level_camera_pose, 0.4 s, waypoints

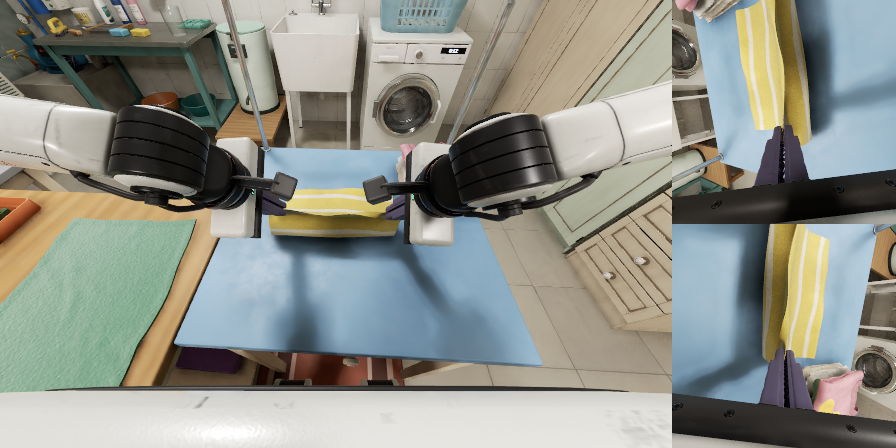R 112 333 286, -7 85 53, 6 -52 85, 3. L -114 333 298, 13 84 52, -1 53 -85, 3. Base. Head 0 52. Camera 1228, 0 79 61, 100 0 0
R528583322493585553506448585003 L472583324513584552499553415003 B500500500 E500500

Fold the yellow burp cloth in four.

R528589316492587549507452587000 L471589319513587548499549413000
